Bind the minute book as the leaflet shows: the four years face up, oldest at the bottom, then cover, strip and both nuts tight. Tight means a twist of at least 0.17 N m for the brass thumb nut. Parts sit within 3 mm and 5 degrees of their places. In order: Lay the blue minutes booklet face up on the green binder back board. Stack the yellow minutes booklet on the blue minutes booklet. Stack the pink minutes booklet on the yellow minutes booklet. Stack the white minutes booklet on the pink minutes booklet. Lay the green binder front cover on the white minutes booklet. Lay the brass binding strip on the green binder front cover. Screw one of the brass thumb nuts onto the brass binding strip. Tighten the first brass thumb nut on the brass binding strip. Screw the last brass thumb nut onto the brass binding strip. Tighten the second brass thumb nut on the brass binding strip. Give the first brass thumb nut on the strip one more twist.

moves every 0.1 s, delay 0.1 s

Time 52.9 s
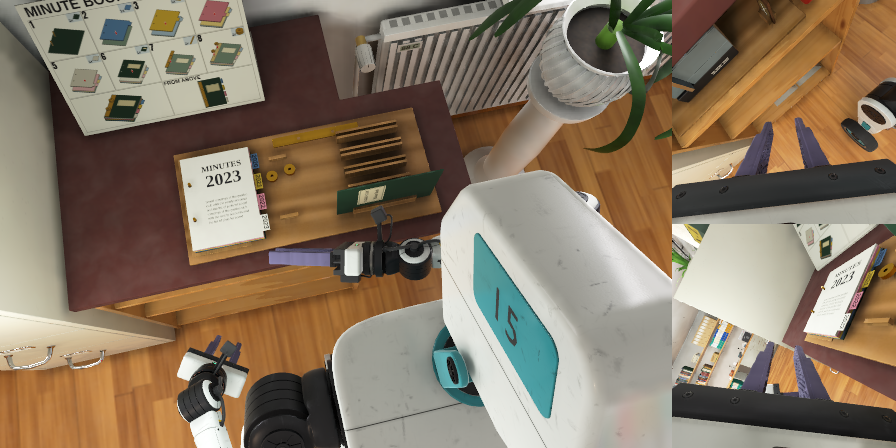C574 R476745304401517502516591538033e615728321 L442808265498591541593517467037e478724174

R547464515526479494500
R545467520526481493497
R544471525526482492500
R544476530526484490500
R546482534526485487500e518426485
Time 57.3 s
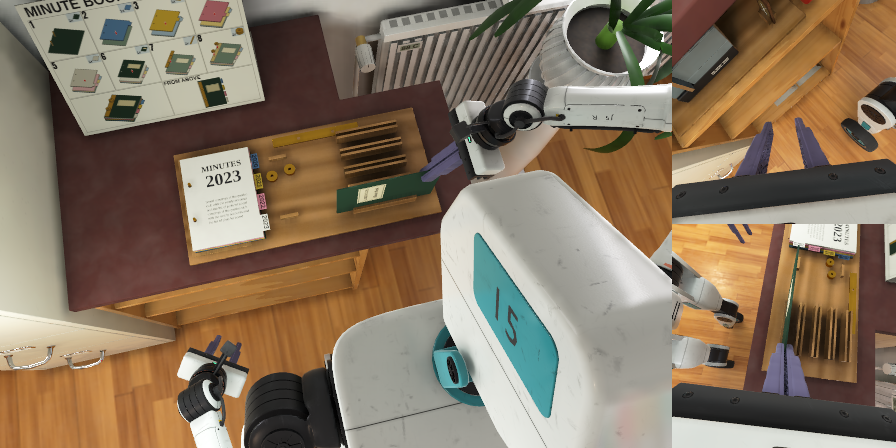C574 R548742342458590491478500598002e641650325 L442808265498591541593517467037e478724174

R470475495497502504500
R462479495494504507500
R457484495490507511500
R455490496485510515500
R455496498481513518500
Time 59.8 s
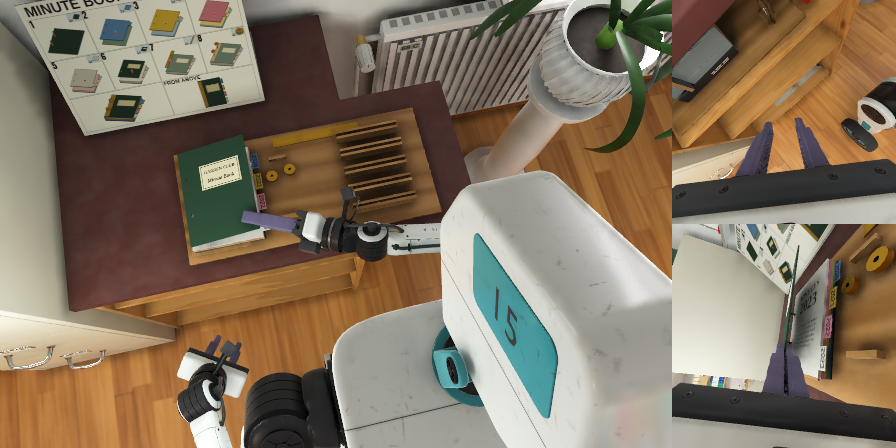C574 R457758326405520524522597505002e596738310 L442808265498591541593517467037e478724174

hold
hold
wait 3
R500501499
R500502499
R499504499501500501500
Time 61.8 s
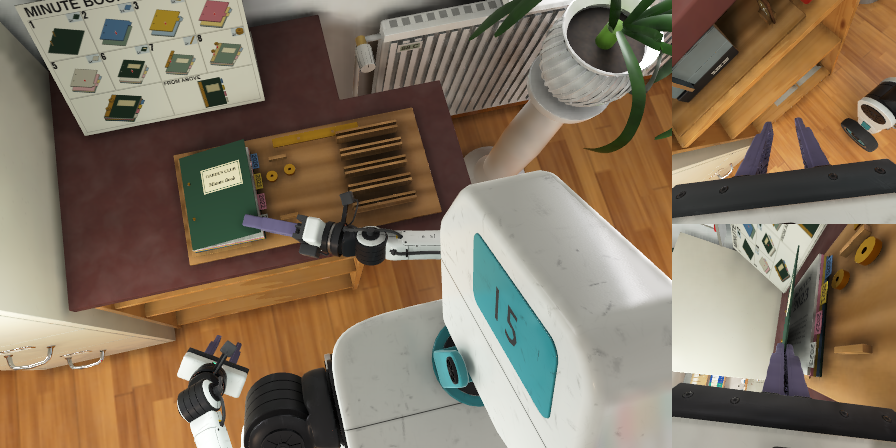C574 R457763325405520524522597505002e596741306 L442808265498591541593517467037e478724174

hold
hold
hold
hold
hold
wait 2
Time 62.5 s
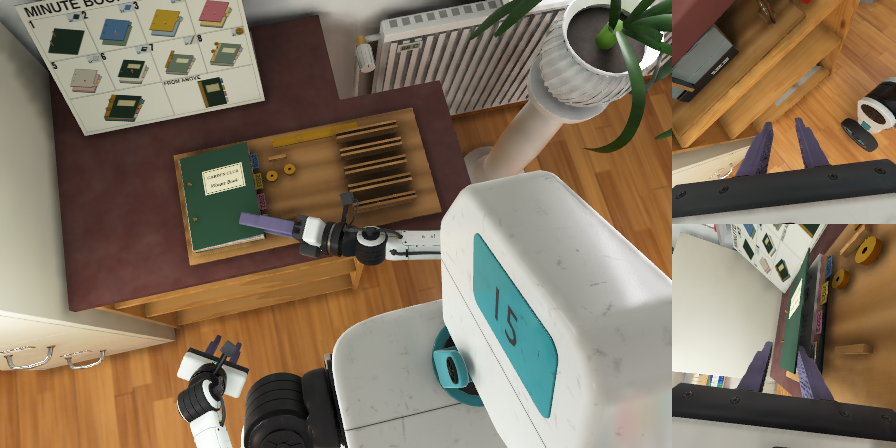C574 R457763325405520524522598505039e596741306 L442808265498591541593517467037e478724174

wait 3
R501500494
R502500487 L501499501500500499500
R504500477 L505493503500503497500
R505499470e506508488 L510485507499506495500
R507495465500499500500 L518473512498510492500
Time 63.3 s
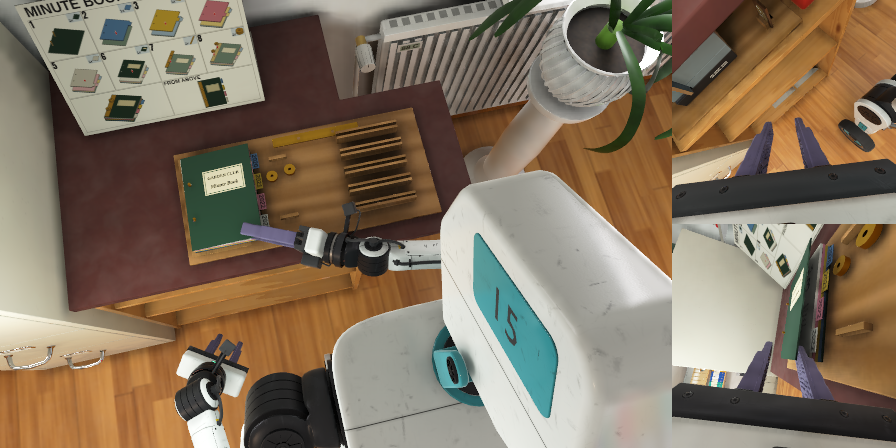C574 R458763318405520524522597505039e597743303 L444806266502591541592514464037e476724174

R510491465502497501503 L526462516497514489500e465496507
R518486473507492502500 L531455519497517487500
R527481483511487502506 L534451521497519487500
R537480495516481501500 L535449523497521488500
R544481504520477501511 L534450525498521488500
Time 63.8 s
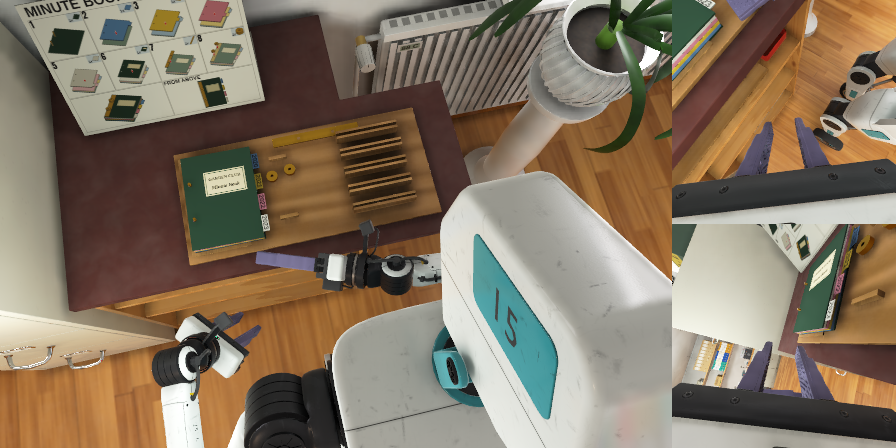C574 R469755304402515512518596520039e607743304 L459784276532589531579494439037e456722180

R549483511523475499500 L531452530500519489500
R550485514524475496515 L529455535502517491500
R551487517524477492500 L525461543503514492500
R552489519525479490504e528423529 L522468549504511492500
R550490520524481488500e522428518 L518476552505508493500
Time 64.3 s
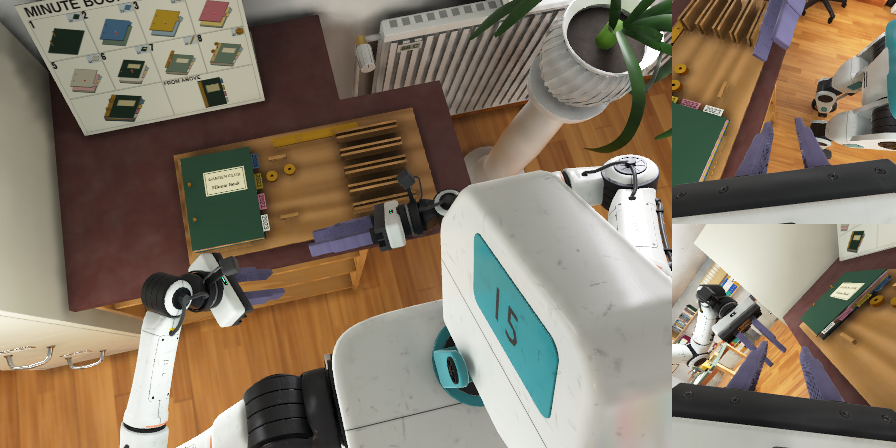C574 R495748310406525478506577564058e629712327 L474760295554582519553484417037e430721206

R547492520523483487504e517430511 L516483553505506494500
R546492521523485485500e513430505 L514489556505505495500
R547491522524485484500 L514493559504506497500
R548491523525487482500 L516498561503506499500
R549491524526488481500 L516502562502506502500
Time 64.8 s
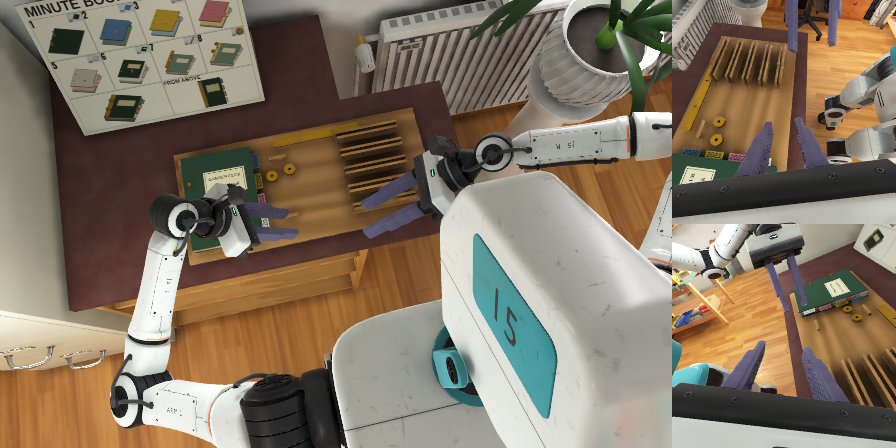C574 R521743321424559472497541591062e639676331 L482753324562577516540486410037e426725240

R549490524526489480500 L516505562501507506500
R549489525527490480503 L516508562500507509500
R547488525527491480500 L516511562501506511500e535486565
R545488524525492480500e500459476 L515514562502506514500e539480561
R537489520521494484500e506479482 L513515558502506516500e540474555
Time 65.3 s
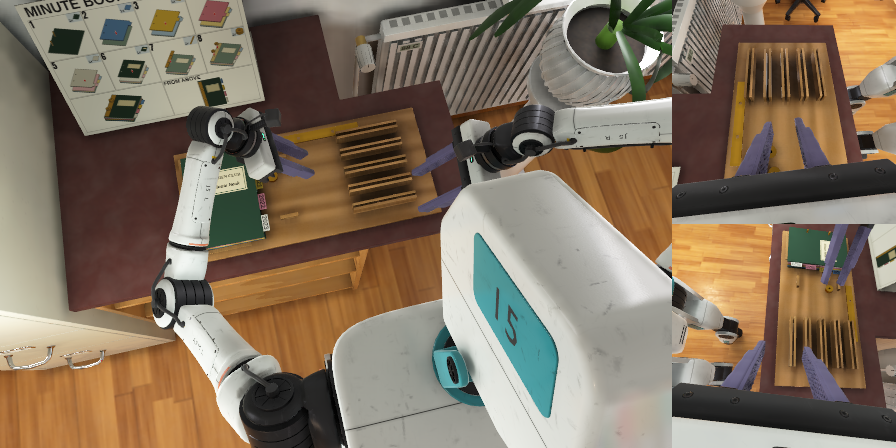C574 R546738334453588498485495599062e642643321 L490757357553584507529489405037e440723278

R527492515515497488500e507493490 L512515554503506517500
R515495510509498493500e503498496 L510513543504504515500
R506497504 L506510530504503512500
R501499501 L502507518503502508500
hold
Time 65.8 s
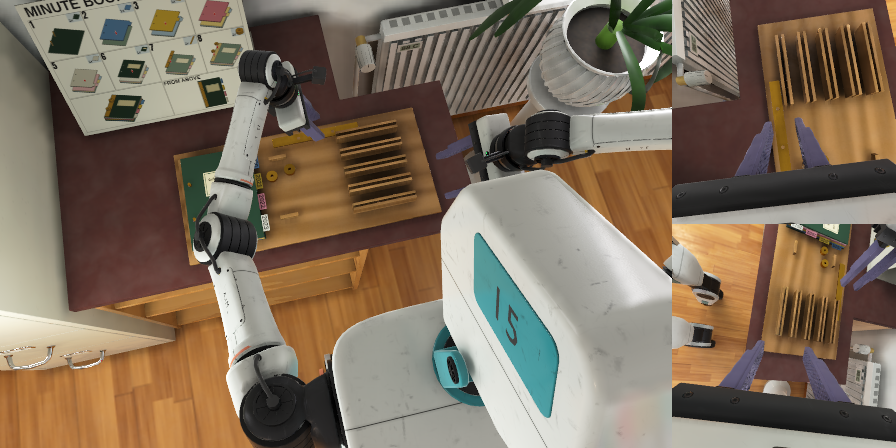C574 R556735339466593513478479595065e645638316 L494763379532595506522499402037e459709301

hold
hold
hold
L501502501
L501510501
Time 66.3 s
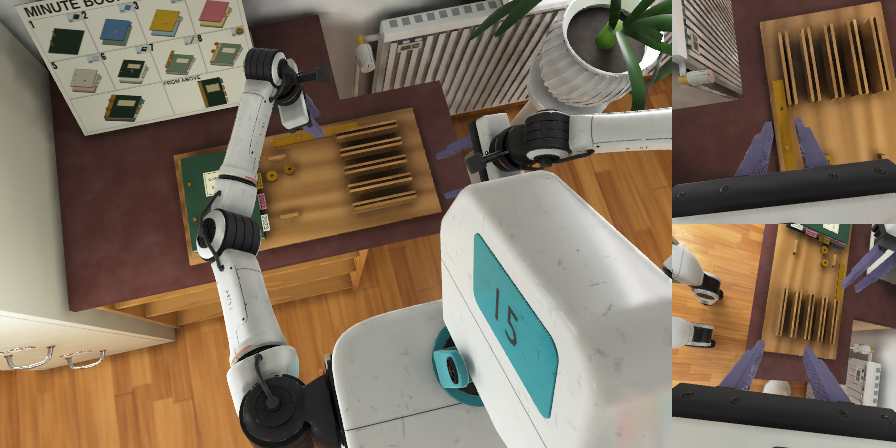C574 R556735340466593513479479595065e645638316 L494763380530595507522500402037e461708302

L502519501500499500500
L502524502
L501523502
L500518500
L500512500
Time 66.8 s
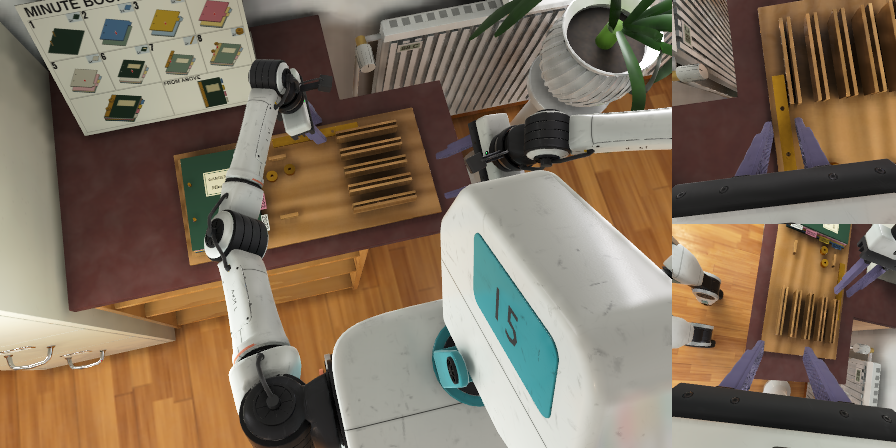C574 R556735340466593513479479595065e645638316 L495774381530595507523500403037e463710302

L500506500
hold
L500503500500500500463
hold
hold
hold
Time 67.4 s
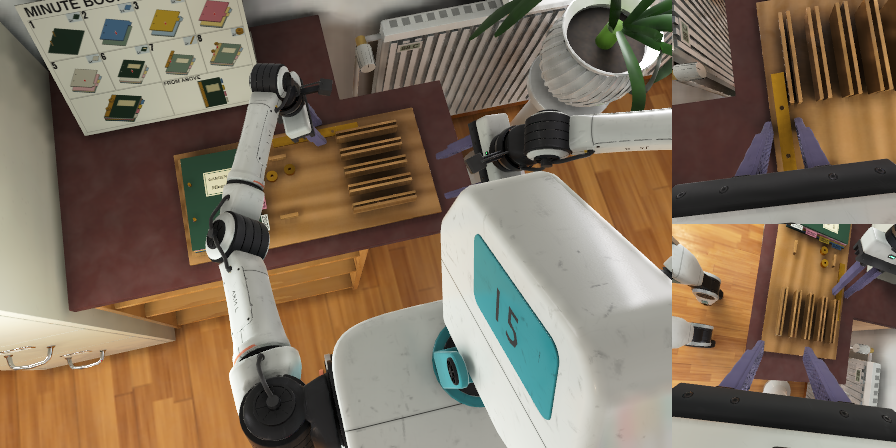C574 R556735339466593513479479595065e645638316 L495775381530595507523500403029e464711302

hold
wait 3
L500494500
L500484500
L497470499500498499500
L491462494500495499500
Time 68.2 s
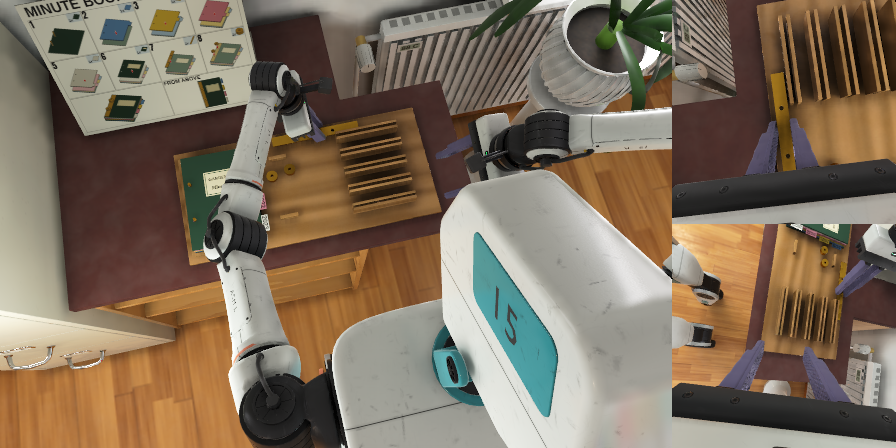C574 R556735340466593513479479595065e645638316 L495773381530595507523500403021e462710302

L478466488500490500500e474503487
L468476481500485500500
R500500500 L460486477499479500500
L457493474499474499500
L456499474499470499500
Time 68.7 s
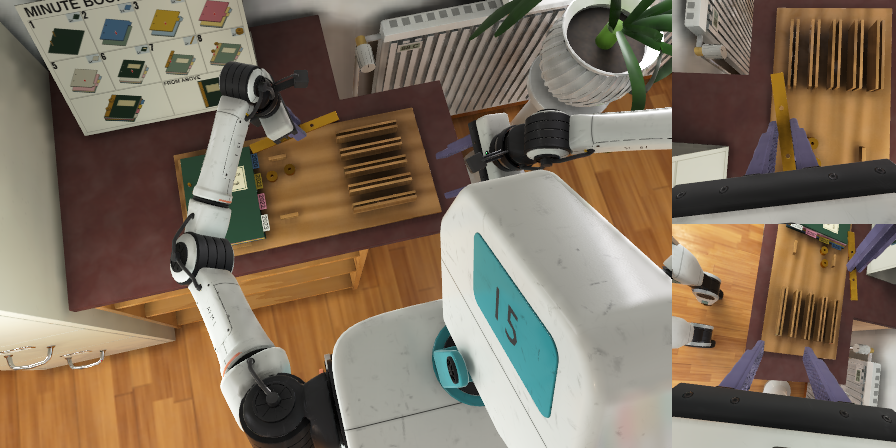C574 R556735340466593513479479595065e645638316 L482758373527595515545501411021e447713292

L456502475499468500500e473514462
L456503476499467500500e477512463
L456503475499466500500e479509464
L455503475499466500500
L455503474499467500500
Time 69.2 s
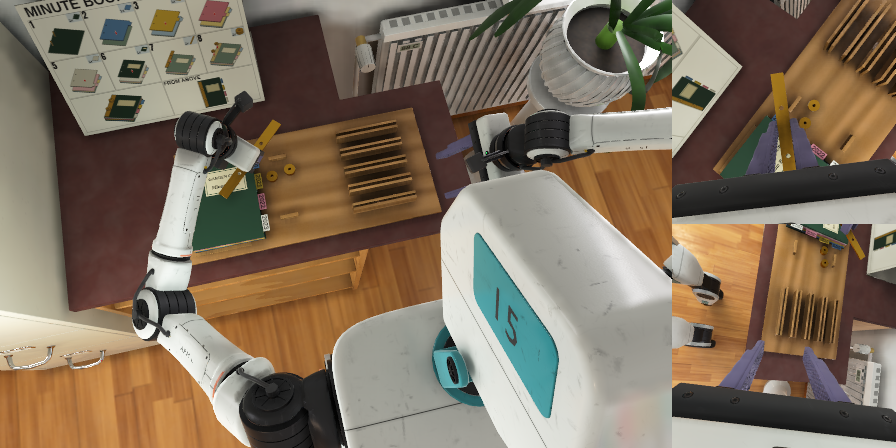C574 R556735340466593513479479595065e645638316 L458758359515595528588500452021e432720271

L456504474500468500500
L457506475500470500500
L460509476499475500500e491501473
L465511479499481500500
L475510484499487501500
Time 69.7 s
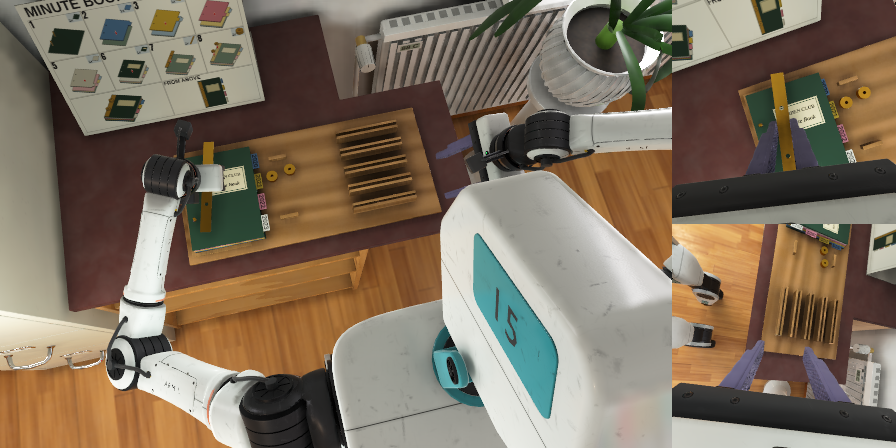C574 R556735340466593513479479595065e645638316 L434761345498595531600499508021e424720253

L483507490500492501500
L492504495500496500500
hold
hold
hold
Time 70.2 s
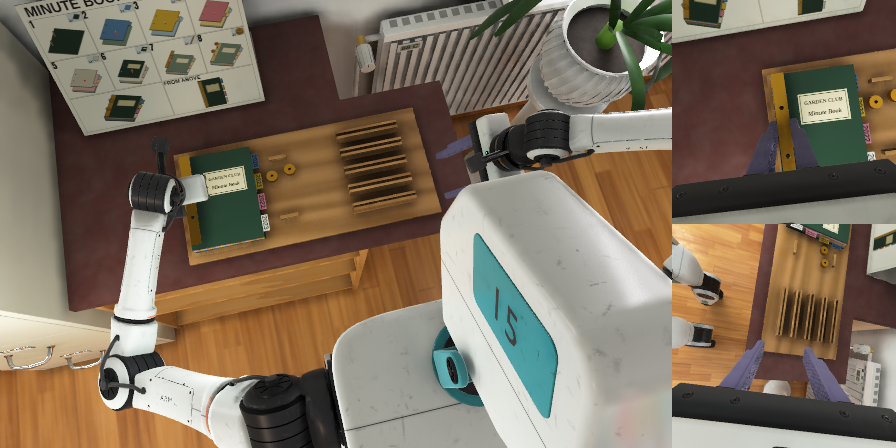C574 R556735340466593513479479595065e645638316 L426764340494595530598500522021e423720247

L500501500
L500503500500500501500
L500505499
L500506500
L500507500
L500506500
